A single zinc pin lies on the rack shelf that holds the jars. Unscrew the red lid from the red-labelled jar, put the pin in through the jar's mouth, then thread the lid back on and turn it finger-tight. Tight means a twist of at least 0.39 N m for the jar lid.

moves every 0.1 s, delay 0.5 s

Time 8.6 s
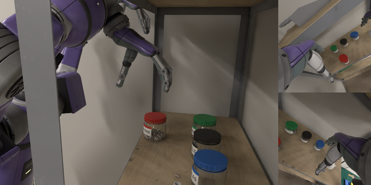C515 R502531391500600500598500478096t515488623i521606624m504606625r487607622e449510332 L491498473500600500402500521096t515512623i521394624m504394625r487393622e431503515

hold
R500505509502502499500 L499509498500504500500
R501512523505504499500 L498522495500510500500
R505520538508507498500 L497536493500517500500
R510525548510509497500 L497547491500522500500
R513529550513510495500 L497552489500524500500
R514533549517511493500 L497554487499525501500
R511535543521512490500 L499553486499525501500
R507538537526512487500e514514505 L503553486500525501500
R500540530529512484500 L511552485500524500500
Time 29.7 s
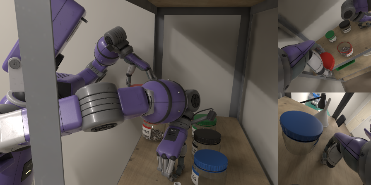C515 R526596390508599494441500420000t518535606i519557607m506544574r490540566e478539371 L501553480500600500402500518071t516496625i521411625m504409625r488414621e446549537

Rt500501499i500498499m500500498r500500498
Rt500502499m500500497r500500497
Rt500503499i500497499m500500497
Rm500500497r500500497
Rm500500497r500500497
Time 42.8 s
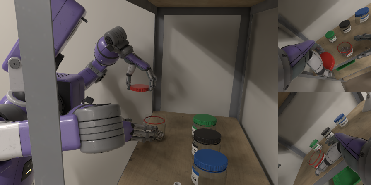C515 R502578439569521570571500430096t515487623i521606624m504606626r488607621e480547362 L501553479500600500402500518072t515497624i521411625m504409625r488413622e446548537

hold
hold
hold
hold
R509505509 L503503494500492500500
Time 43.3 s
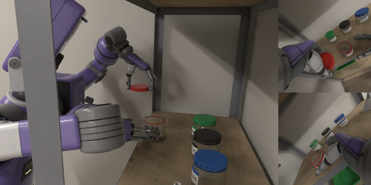C515 R502578439569521570571500430096t515487623i521606624m504606626r488607621e480547362 L501553479500600500402500518072t515497624i521411625m504409625r488413622e446548537

R519511519e501500515 L507506487500482500500e506478493
R522513522e501498519 L510508481500475500500e510466488
R521511520e500499517 L511509477500470500500e512455481
R517509516e500501514 L511509476500468500500i500512500m500508499r499501499e514450473
R513507513e500501511 L511510475500467500500e518449465
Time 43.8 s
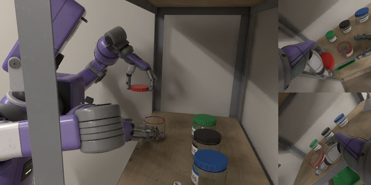C515 R503578440569521570571500430096t515487623i521606624m504606626r488607621e480548363 L501554479500600500401500516072t515497624i521411625m504409625r488413622e446547537

R507504507 L512510476500467499500
L512510476500467499500r500502500
L511509477499470499500
L510508479499473499500
L509507483500476500500
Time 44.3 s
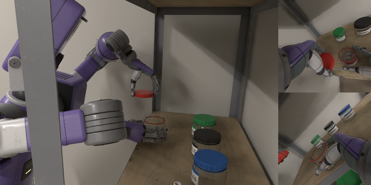C515 R513584450569520570571500430096t515487623i521606624m504606626r488607621e480548372 L506558468499600501406500465072t515497624i522411625m504409625r487413622e453523525

R500500501 L508506485500479500500
L506505487500483499500e514496475
L504504490499487499500e513501482
R500500500 L503502495499492500500e508501490
Le503500497
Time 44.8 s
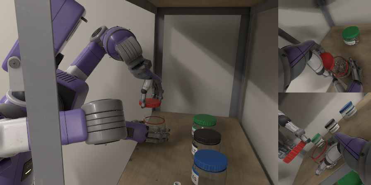C515 R514585451569521570571500430096t515487623i521606624m504606626r488607621e480548372 L512563456500600500440500420072t515497624i522411625m504409625r487414621e464506501

L500500500
hold
hold
Rt500504501i500494501m500498499r500497500
Rt500510501i500488501m500492499r500491500
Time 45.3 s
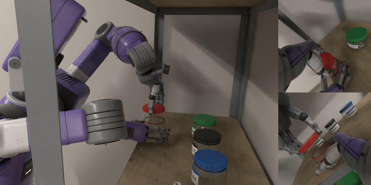C515 R514585451569521570571500430096t515487623i521606624m504606626r488607621e480548372 L515565451500600500461500408072t515497624i522411625m504409625r487414621e469505492

Rt500514501i500485501m500489500r500487500
Rt500513501i500494500m500487500r500487500
Rt501504502i500495501m500499500r500494500
Rt501518504i499486502m500496501r500496501
Rt500530501i499478501m500493500r500494501
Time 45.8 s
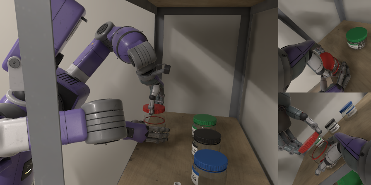C515 R514585451569521570571500430096t515489623i521602625m504605625r488605621e480548372 L515565451500600500461500408072t515497624i522411625m504409625r487414621e469505492

Rt501537500i499477500m500491500r500493501
Rt501536499i500475499m500490500
Rt501536498
Rt502537497i500476499m500490499r500495500
Rt502537496
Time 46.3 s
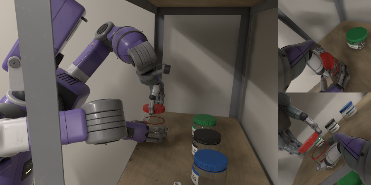C515 R514585451569521570571500430080t515499626i521593626m504595626r488594621e480548372 L515565451500600500461500408072t515497624i522411625m504409625r487414621e469505492

hold
Rt502537496i499475499m500489499r500494500
Lt499479499i499511500r501502500
Rt502537495i499474498m500488499
hold
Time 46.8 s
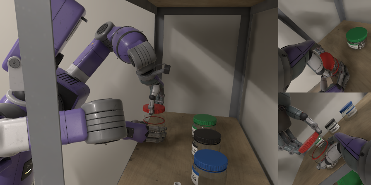C515 R514585451569521570571500430075t515503626i521592626m504594626r487593622e480548372 L515565451500600500461500408072t515497624i522411625m504409625r487414621e469505492

hold
hold
Rt502536496m500488499
Rt501534497i500476499
Rt501533497i500477499m500489499
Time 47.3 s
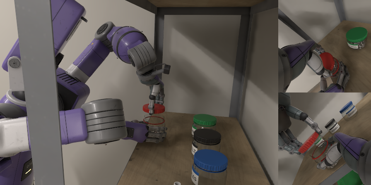C515 R514585451569521570571500430074t515503625i521592625m504593625r487593621e480548372 L515565451500600500461500408072t515497624i521411625m504409625r487414621e469505492

Rt501531497i500478499
Rt501530498i499479499m500490499
Rt501529498
Rt501527499i500481500m500492500
Rt501525500i500483500r500496500
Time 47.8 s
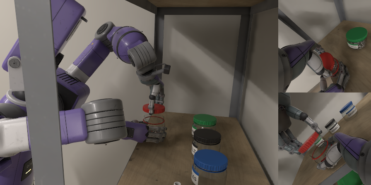C515 R514585451569521570571500430074t515502625i521591625m504592625r487592621e480548372 L515565451500600500461500408072t515497624i521411625m504409625r487414621e469505492

Rt501524500i500484500m500493500
Rt501523500
Rt501524500
Rt501526500i500483500 Lt501479499i499512500
hold
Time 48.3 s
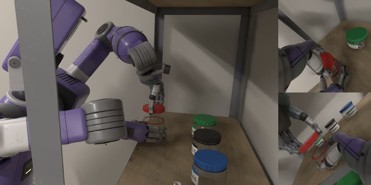C515 R514585451569521570571500430075t515502624i521591625m504592625r487592621e480548372 L515565451500600500461500408072t515497624i521411625m504409625r487414621e469505492

hold
Rt502528499i499482500m500492500
Rt502529498i499481499
Rr500495501
hold
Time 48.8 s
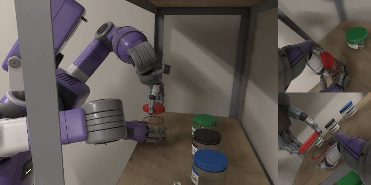C515 R514585451569521570571500430075t515501625i521591625m504592625r487592621e480548372 L515565451500600500461500408072t515497624i521411625m504409625r487414621e469505492

Rt501527499i500482499m500492499
Rt501525500i500484500m500493500r500497500
Rt501522500i500485500m500494499r500498500
Rt501520500i500487500
Rm500495499
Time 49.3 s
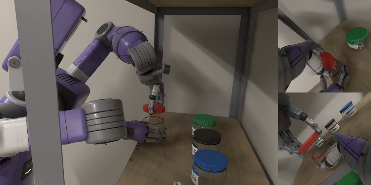C515 R514585451569521570571500430075t515501624i521590625m504592625r487592621e480548372 L515565451500600500461500408072t515497624i521411625m504409625r487414621e469505492

Rt501519501m500495500
Ri500487500
Rt501518501i500488500
Rt501521500i500487500
Rt501525500i500485500m500494500r500497500
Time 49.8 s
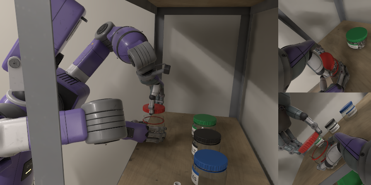C515 R514585451569521570571500430075t515501624i521590625m504592625r487592622e480548372 L515565451500600500461500408072t515497624i521411625m504409625r487414621e469505492

Rt502526500i499484500m500493500
hold
Rt501525500
Ri500484500
hold
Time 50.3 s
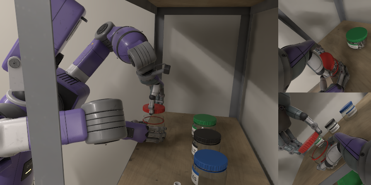C515 R514585451569521570571500430075t515501624i521590625m504592625r487592622e480548372 L515565451500600500461500408072t515497624i521411625m504409625r487414621e469505492

Lt499480499
hold
hold
hold
hold
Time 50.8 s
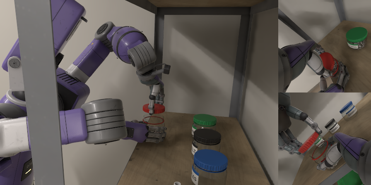C515 R514585451569521570571500430075t515501624i521590625m504592625r487592621e480548372 L515565451500600500461500408072t515497624i521411625m504409625r487414621e469505492

hold
hold
hold
hold
hold
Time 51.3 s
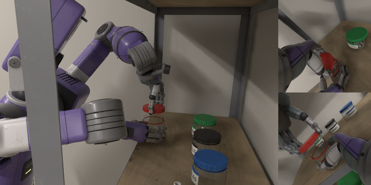C515 R514585451569521570571500430075t515501624i521590625m504592625r487592621e480548372 L515565451500600500461500408072t515497624i521411625m504409625r487414621e469505492

L500510499t501480500i499511500
L500520498
L500521499
L500515500500501500500t501478499
L499507500500508500500t500476499i499513500r501502500
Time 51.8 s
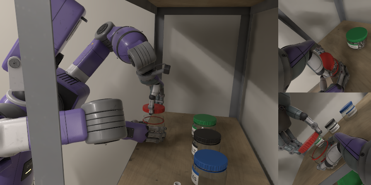C515 R514585451569521570571500430075t515501624i521590625m504592625r487592621e480548372 L515565451500600500461500408072t515497624i521411625m504409625r487414621e469505492

L499502499500516500500t500475499m500509499
L499501498500527500500i499514500e495509522
L498501498500536500500
L498501499500543501500
L497501499500545501500
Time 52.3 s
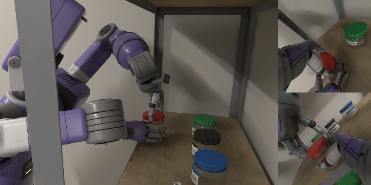C515 R514585451569521570571500430075t515501624i521590625m504592625r487592621e480548372 L515573451500600500459500409072t516497624i521411625m504409625r487414621e471507493

L497501499499546500500
L496501499499547500500t498475498m501509499r500503500e486539544
L496501500500547500500e487543540
L497501500500546500500
L497501501500547501500
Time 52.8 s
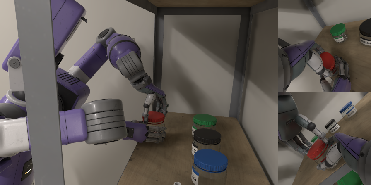C515 R514585451569521570571500430075t515501625i521590625m504592625r487592621e480548372 L514573450500600501414500448072t516497625i521411625m503409625r488414622e466514509

L497501502499547501500
L497501502499546500500
L498500502500544500500
L498500502500542501500t498476499i500515500r501503500
L499500502499537501500
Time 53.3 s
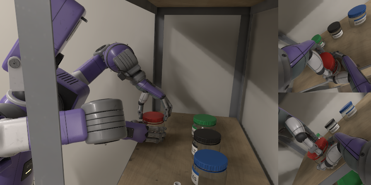C515 R514585451569521570571500430075t515501624i521590625m504592625r487592621e480548372 L513573449500600501405500530071t516496624i520411625m504409625r487414622e459534527

L499500502500529500500
L500500502500521500500t499474498
L500500501500511500500t500471498i500516500m501510499
L500500501500504500500t501470497i499517500m501511499
hold
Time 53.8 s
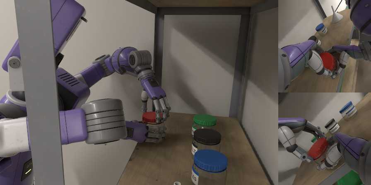C515 R514585451569521570571500430075t515501624i521590625m504592625r487592621e480548372 L512573450500600500457500590072t515496624i521411625m504409625r487414622e459540530

Lt501469497i499517499
Li499518499r501504500
hold
Lt501475498i500514499m501509499r501503500
Lt500491500i500505500m500504500r500501500
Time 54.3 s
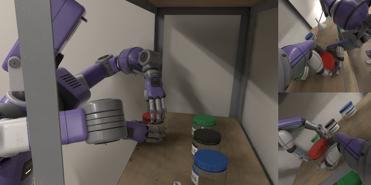C515 R514585452569521570571500430075t515501624i521590625m504592625r487592621e480548373 L512573451500600499482500598071t514496625i521411626m504409625r487414622e461540528

Lt500501500i500499500m500499500r500499500
Lt500501500m500499500
Lt500502500i500499500m500498500r500498500
Lt500502500i500498500m500498500r500497500
Lt500505500i500495500m500495500r500493500
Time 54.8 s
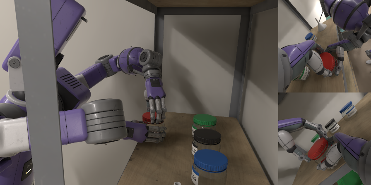C515 R514585452569521570571500430075t515501624i521590625m504592625r487592621e480548372 L512574451500600500481500598071t514496624i521411625m504409625r487413622e461540528

Rt502526500 Lt500509500i500492501m500491500r500487500
Lt501507500m500493501
Li500495500
hold
hold
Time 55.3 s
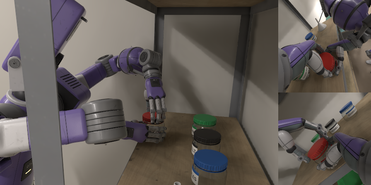C515 R514585451569521570571500430075t515501624i521590625m504592625r487592621e480548372 L511573451500600500481500598078t514500624i521408625m504406625r487410622e461540528

L500500500500498500500
L500500499500486500500e496506504
L500500499501471500500
L501500499501459500500
L501500498500452500500
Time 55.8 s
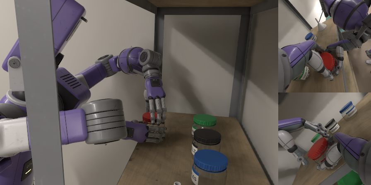C515 R514585451569521570571500430075t515501625i521590625m504592625r487592621e480548372 L511573451500600500482500598094t515508624i521399626m504398626r487398622e461540528

L501500498500449500500
L502500499500448499500e505476488
L503500499500447499500
L503500499500447500500
L502500500500446500500
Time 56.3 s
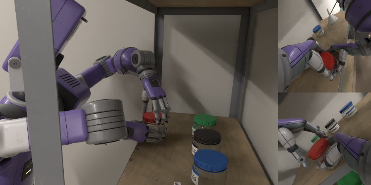C515 R514585451569521570571500430075t515501625i521590625m504592625r487592621e480548372 L512574451499600501438499578094t515508624i521399626m504398626r487398622e458540530

L502500500501446500500e518457452
L502500500501446500500
L502501500501446500500
L502500501501453500500
L501500501501461500500e514490467
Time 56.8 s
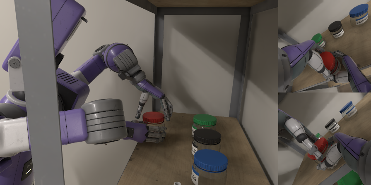C515 R514585452569521570571500430075t515501625i521590625m504592625r487592621e480548372 L513574450499600499400499492094t515508624i521399626m504398626r487398622e463520517

L500500500500476500500
hold
hold
hold
hold
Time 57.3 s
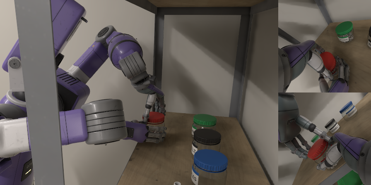C515 R514585451569521570571500430075t515501625i521590625m504592625r487592621e480548372 L514574451500600500442500418094t515508624i521399626m504398626r487398622e469508497

Li500498499
Lt500494500i500503500m500505500r500506500
Lt500488500i500508500m500511500r500511500
Lt500489500i500506499m500511500r500512500
Lt500495499i500504498m500510499r500505500
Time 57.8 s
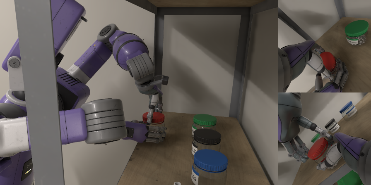C515 R514585451569521570571500430075t515501625i521590625m504592625r487592621e480548372 L514574451500600500461500408094t515508624i521399626m504398626r487398622e472507492

Lt500501500i500505499m500505500r500504500
Lt500490501i500501501m500501500r500501500
Lt501473499i500508502m500505500
Lt502459495i499515501m500509499
Rt501527499i500483500m500493499r501496500 Lt502460494i499519500m500512499
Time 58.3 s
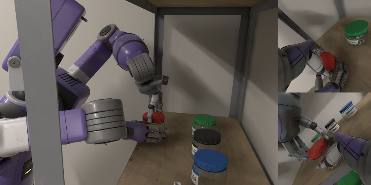C515 R514585451569521570571500430075t515501625i521590625m504592625r487592621e480548372 L514574451500600500461500408076t515498624i521408626m504408626r487409622e472507492

Lt502461493i499521499m501515498r500501500
hold
hold
Lt501463494i499520500m501514499
Rt501525500i499484500 Lt501465494i499518500m501513499
